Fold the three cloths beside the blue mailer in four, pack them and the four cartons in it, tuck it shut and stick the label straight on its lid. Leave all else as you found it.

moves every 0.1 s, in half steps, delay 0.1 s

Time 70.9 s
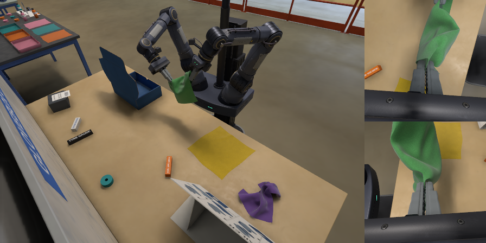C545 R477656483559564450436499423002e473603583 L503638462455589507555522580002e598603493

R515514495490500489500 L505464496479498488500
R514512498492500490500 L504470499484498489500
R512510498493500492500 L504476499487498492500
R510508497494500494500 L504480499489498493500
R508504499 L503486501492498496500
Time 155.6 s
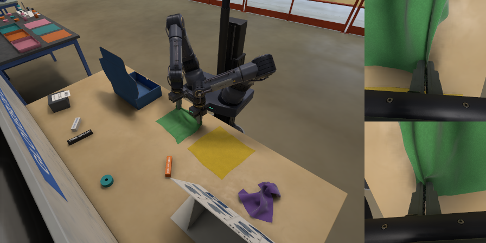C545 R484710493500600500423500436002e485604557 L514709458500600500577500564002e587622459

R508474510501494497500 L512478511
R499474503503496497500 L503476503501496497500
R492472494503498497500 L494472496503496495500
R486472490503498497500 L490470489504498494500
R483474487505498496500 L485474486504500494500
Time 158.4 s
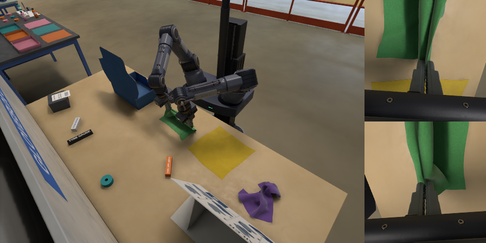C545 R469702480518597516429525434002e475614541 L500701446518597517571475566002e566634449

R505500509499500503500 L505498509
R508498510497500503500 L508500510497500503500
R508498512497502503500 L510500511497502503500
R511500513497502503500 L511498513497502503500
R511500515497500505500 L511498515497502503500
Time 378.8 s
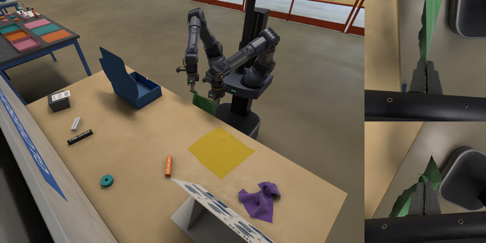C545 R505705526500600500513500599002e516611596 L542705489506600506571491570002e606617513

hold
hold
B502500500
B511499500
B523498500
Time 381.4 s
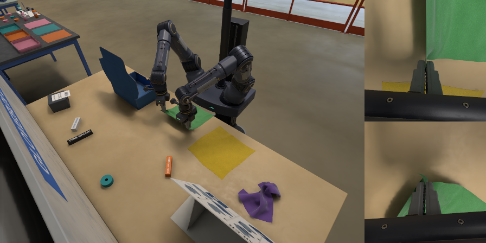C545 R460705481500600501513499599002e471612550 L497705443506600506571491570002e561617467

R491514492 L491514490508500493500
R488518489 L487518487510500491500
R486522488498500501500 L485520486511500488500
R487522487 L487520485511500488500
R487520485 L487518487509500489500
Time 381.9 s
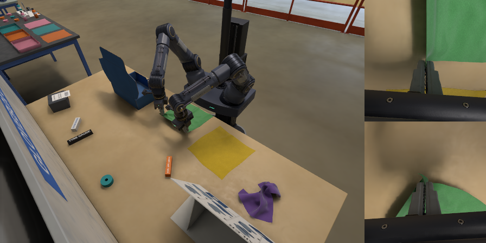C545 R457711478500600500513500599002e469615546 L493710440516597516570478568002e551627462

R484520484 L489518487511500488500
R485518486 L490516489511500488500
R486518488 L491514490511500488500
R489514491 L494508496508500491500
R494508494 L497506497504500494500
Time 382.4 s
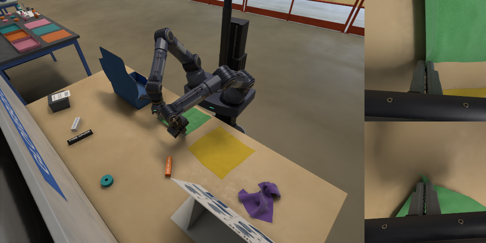C545 R453716474500600500513500599002e468618541 L490714437525594525567465566002e543636458

R497502499
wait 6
L502498499
hold
hold
hold
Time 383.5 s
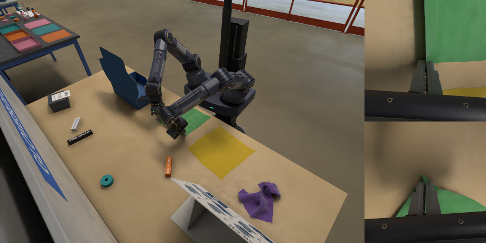C545 R452717473500600500513500599002e467619540 L490715436527593526566463565002e540639458

hold
R501498502500500500510 L501498502499500503510
R501498502500500500506 L500498500497500503507
R501500502500500500510 L500498500497500503513
L497498499496500506500
R502500499500500500506 L496498499492500509511
L497498497492500509500
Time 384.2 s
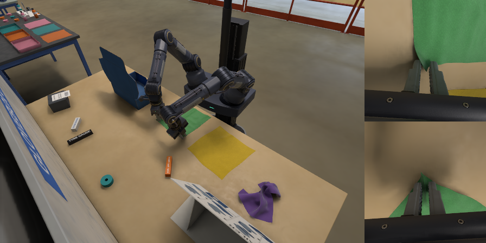C545 R452717473500600500513500599008e467619540 L489715436524594523567467566015e542638458

R501498502500500500506 L497500497492500507503
R501498502 L496500495492500507500
R501498502498500501507 L494500496492500509500
L494500496492500509500
R501496502501500502503 L492500494492500507504
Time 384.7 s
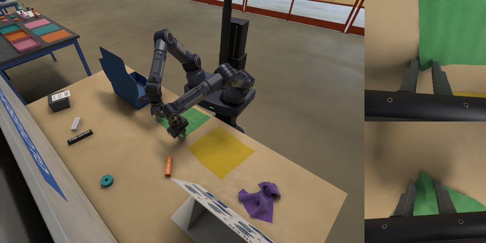C545 R452717473500600499513501599031e467619540 L488715434516598516570478568021e545633459

R501494502 L489500491492500507500
R503490501 L487498487492500509500
R503488501 L487498485492500509500
R501486502 L487496485492500507503
R500486500 L490490489494500506500
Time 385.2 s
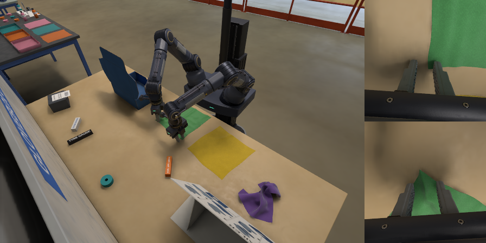C545 R452715473500600500513500599034e468618541 L484715431509599509571488570028e546632460

R500486500 L494484494496500506500
R503486501 L497480499496500506500
R503488501 L498478501
R501492502 L501482502497500503500
R501494502 L500488500498500501503
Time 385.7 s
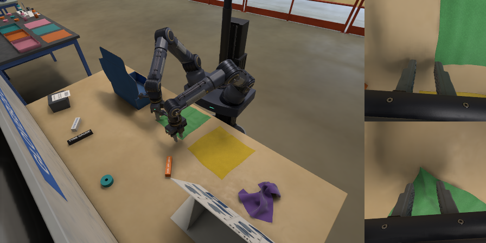C545 R452712473500600500513500599034e468618542 L483712429505600505571493570028e547630461

R501496502
L501498502500500500500
hold
L503498501
hold
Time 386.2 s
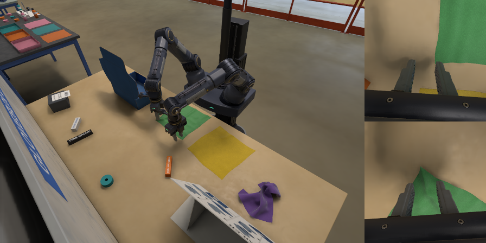C545 R452711473500600500513500599034e468618542 L483710429504600504571494570031e548629461

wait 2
R503498501500500500503
R503498501500496500500 L501498504
R503496503500492500500 L504496505
R505494503500490500500 L504494507
R508492504500486500500 L504494507
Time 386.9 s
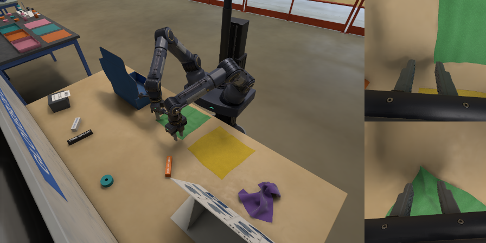C545 R453711473500600500509500600037e468617542 L483710430504600504571494570031e548629461

R508492504500480500500 L505492509498498501503
R508492506500476500500 L508490510
R511490507499474498503 L510490511
R513488506499470498500 L511490513501500502500
R513486506500466500504 L509488516499500503500
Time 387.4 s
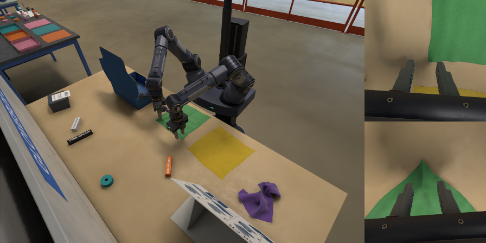C545 R455709474500600500488500599037e468617544 L485708432504600503571495571034e550626463

R515486508500464500500 L511488515
R515486508498462501500 L512488517498500501503
R513488508498462501500 L511488515
R513488508500462500503 L511488515
R513490508502462499500 L512490517
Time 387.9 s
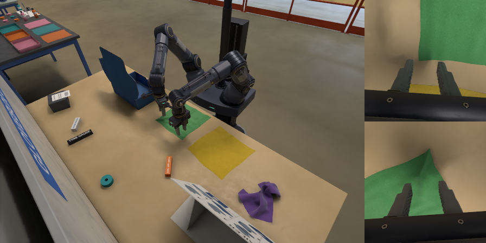C545 R459705476500600499451501587044e467615548 L488705436502600502571497571037e555622465

R513490508500462500500 L512490517501498502504
R513490508500464500500 L511490515499498503500
R513490508500464500500 L512490517
R512492511500462500500 L512492517
R510492511500462500504 L512492517500500500503
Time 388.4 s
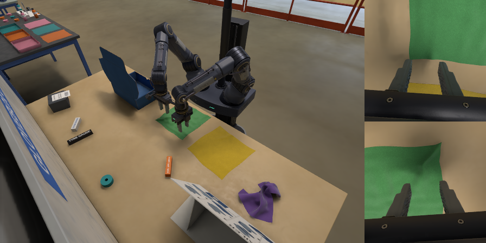C545 R462703478500600500423500564044e466614551 L491703440501600502570498571041e559618468

R510494511500464500500 L512492517498500501500
R512494511500462500500 L512492517
R510496511500462500500e489504510 L512494517
R508496512500464500500 L511494515501500502503
R510496511500464500500 L513496515499498503500
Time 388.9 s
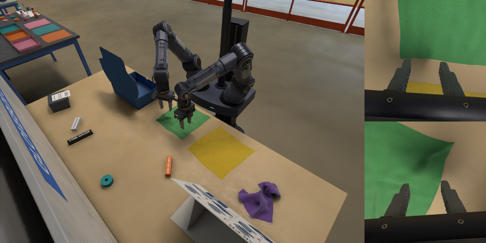C545 R464702480500600500407500536048e465614553 L494701444501600501570499571047e562615470

R510496511500462500500 L514496517
R510496511500462500500 L512496517
R510496511500462500500 L514498517
R508498512500462500500 L514498517
R508498512500462500500 L514498517
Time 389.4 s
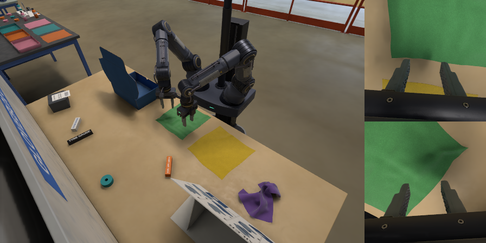C545 R467701484500600500400500497048e463614557 L498701449500600500569500572047e566612472

R510496511500462500500 L514498517
R510496511500462500500 L514498517
R510496511500464500500 L512500517
R510498511500464500500 L512500517
R510498511500464500500 L514498517
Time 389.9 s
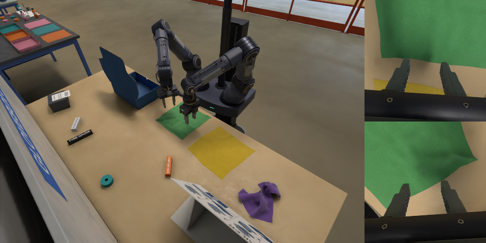C545 R469701486500600500406500465048e463614559 L500701452500600500570500572047e569611474

R508498512500464500500 L514498517
R508498510500468500500 L511498515
R508498510500472500500 L511498513
R507498508500476500500 L510500511
R504498507500480500500 L508500510
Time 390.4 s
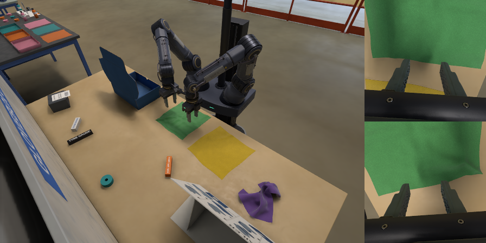C545 R471701489500600500423500437048e462613561 L504701456500600500570500572047e572609476

R504500505499484498500 L507498508
R506500504499488498500 L506498506
R504498505498492501500 L504498505
R503498503499496503500
R501498502500498500500
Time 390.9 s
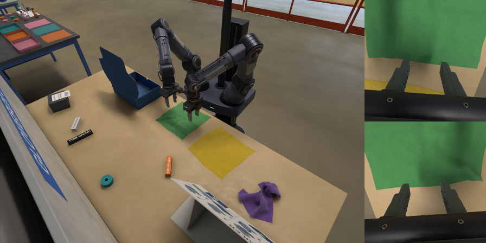C545 R472701490500600499430500429048e461613562 L505701458500600500570500572047e573609477

hold
hold
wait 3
R502500499
hold
hold
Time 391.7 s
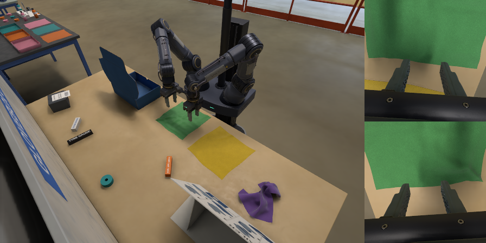C545 R472701489501600500430500429048e461613562 L505701458500600500570500572047e573609477

hold
R498514501500498500500 L503516501
R496532499 L504534499498498501500
R494548500501498502500 L501548497
R496552499501496502500 L502552499500498500500
R498548501e482520478 L502548499
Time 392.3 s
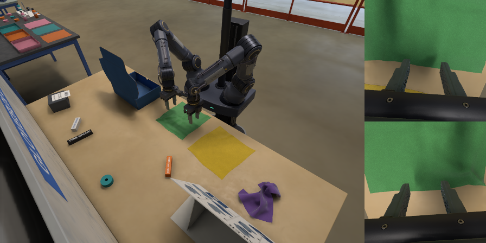C545 R471707489500600500431500428048e460615559 L505707457500600499569501572047e571610475

R501540502 L503540501
R501522502 L501520502
hold
hold
hold
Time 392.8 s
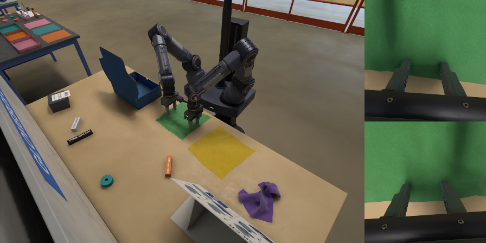C545 R471716489500600500432500427048e457618556 L505716457500600500568500573047e567612473

R501502502 L501502502
R503506501 L500506500
R503510501 L500508500
R501508502 L500508500
R501506502 L503508501
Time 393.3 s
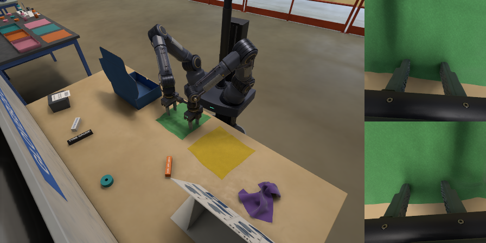C545 R471717489500600500432500427048e457619555 L505717457500600500568500573047e567612472

R501508502 L503508501
hold
hold
R501506502
L503506501
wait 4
R501506502500500500495 L503506501500500500497
L503506501502500499500
hold
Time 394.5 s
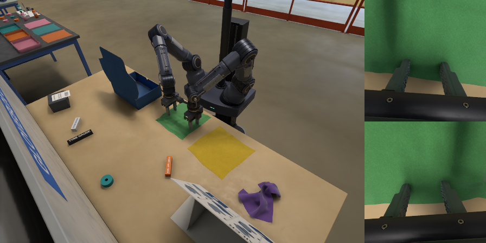C545 R471717489500600500432500427048e457619555 L505717457500600500568500573047e566613472

hold
R501504502500502500495 L503506503501500497496
R501506502
hold
hold
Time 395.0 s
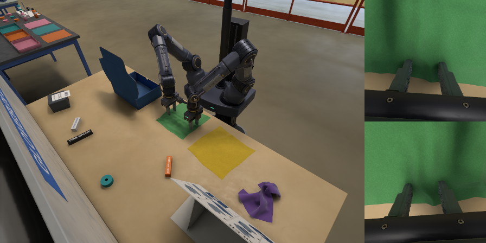C545 R471717489500600500431500427040e457619555 L505717457500600500568500573040e566613472

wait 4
L503508503
hold
L503506503
hold
hold
L503508503
hold
L503506503
hold
hold
L503508503
hold
hold
L503506503
hold
hold
hold
L503508503
hold
hold
L503506503
R501508502
hold
R501506502 L503508503
hold
hold
L503506503
hold
hold
L503508503
hold
hold
L503506503
hold
hold
L503508503
hold
hold
L503506503
hold
hold
L503508503
hold
hold
R501508502500500500496 L503506503502500499496
hold
R501506502
L503508503
hold
hold
L503506503
hold
R501506502500500500496 L503506503502500499496
hold
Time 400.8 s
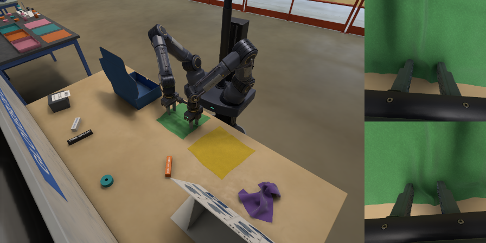C545 R471717489500600500431500427037e457619555 L505717457500600500568500573037e566613472

L503508503
hold
hold
L503506503
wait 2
R501506502500500500496 L503508503501500497496
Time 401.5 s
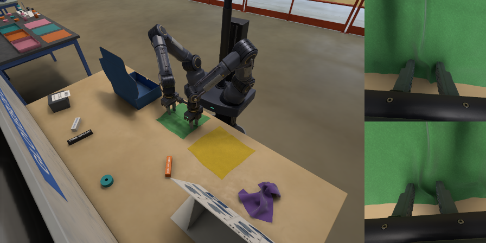C545 R471717489500600500431500427033e457619555 L505717457500600500568500573033e567613472

hold
hold
L503506503
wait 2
L503508503
hold
R501508502500500500496 L503508503502500499496
hold
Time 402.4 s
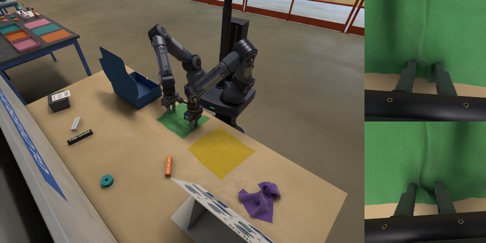C545 R471717489500600500431500427029e457619555 L505717457500600500568500573029e566613472

R501506502 L503506503
hold
L503508503
hold
hold
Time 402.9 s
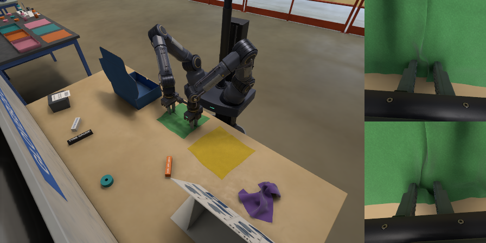C545 R471717489500600500431500427026e457619555 L505717457500600500568500573025e566613472

L503506503
hold
hold
R501506504500500500496 L505508503502500499497
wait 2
L503506503501500497497
L503506503501500497497
R501508502 L503508501
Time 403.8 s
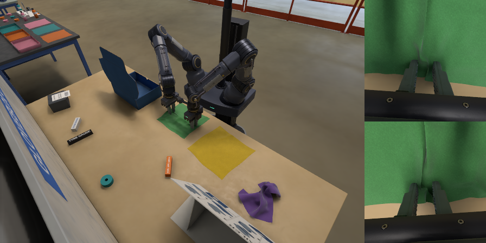C545 R471717489500600500431500427022e457619555 L505717457500600500568500573023e566613472

hold
R501506502
R499506503500500500496 L503508503500500500497
L503508503500500500496
L505506503
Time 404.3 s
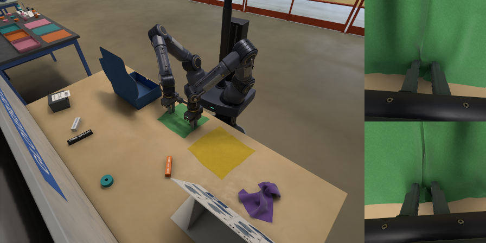C545 R471717489500600500431500427018e457619555 L505717457500600500568500573017e566613472

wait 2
L503508503
R501506502500500500496 L503508501502500499497
L503508501501500497508
hold
L503506503
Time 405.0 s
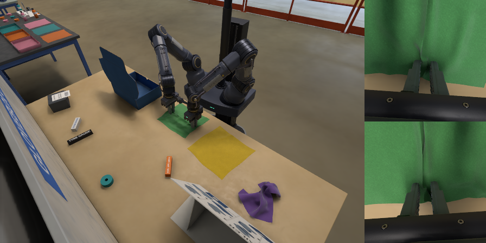C545 R471717489500600500431500427015e457619555 L505717457501600500568499573014e566613472

hold
hold
R501506502500500500496 L503508501502500499496
hold
hold
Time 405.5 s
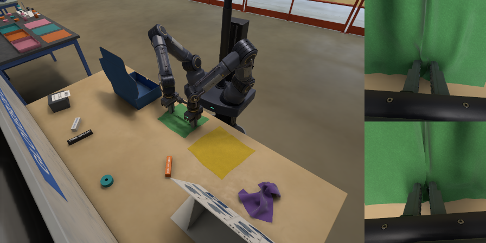C545 R471717489500600500431500427012e457619555 L505717457501600500568499573015e566613472

L503506503
hold
hold
R499506504500500500497 L503508501500500500497
hold
L505506503
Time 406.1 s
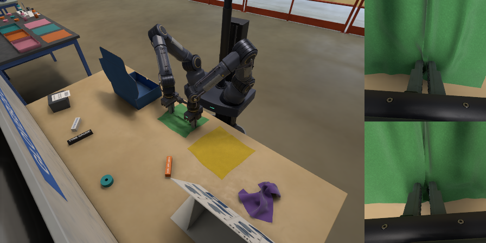C545 R471717489500600499432500427011e457619555 L505717457500600500568500573008e566613472

R501506502
hold
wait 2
L503508501
R501508502500500500497 L503508501502500499497
hold
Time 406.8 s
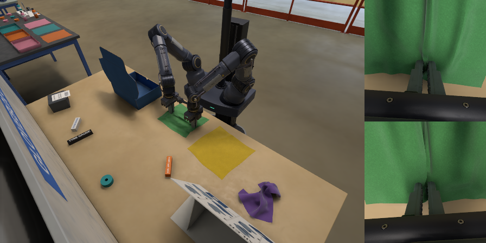C545 R471717489500600499432500427004e457619555 L505717457500600500568500573007e566613472

R499506503500500500504 L503506501
hold
R501500502 L500500500500500500504
hold
L501500502
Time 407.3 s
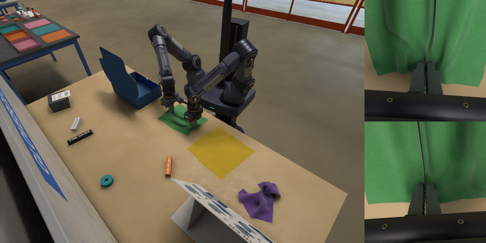C545 R471717489500600500432500427004e457619555 L505717457500600501568499573003e567613472

hold
hold
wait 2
R502500499500500500495 L503500501500500500495
hold
R501502502 L501502502
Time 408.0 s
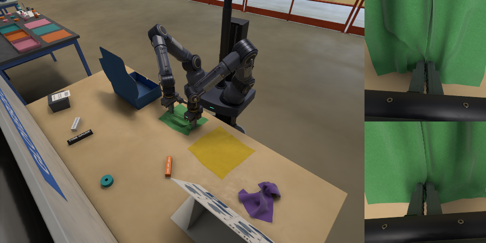C545 R471717489500600500432500427004e457619555 L505717457500600501568499573004e567613472

R501504502 L501504502
L503506501
hold
hold
R501506502 L503504501
hold
R501504502
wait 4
R501500502 L503502501
R501496502 L503496501
R501488502 L503488501
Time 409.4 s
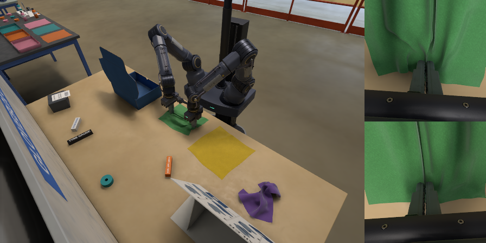C545 R471717489500600500432500427002e457619555 L505717457500600500568500573002e567613472

R501478502 L501478502
R501468502 L501470502
R500462500 L501464502
R503458501 L501460502
R503456501 L503458501
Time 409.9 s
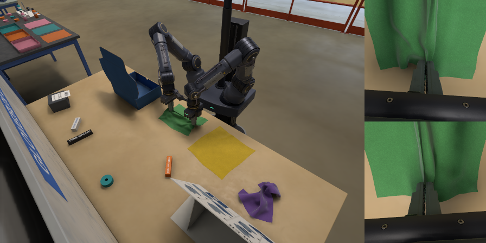C545 R470711489500600499432500427002e458617558 L505711457500600501568499573002e569611474

R503454503 L503456501
R501456504 L503456501
R501458504 L503458503
R504458505 L504460505498502501500
R509456510 L509458508
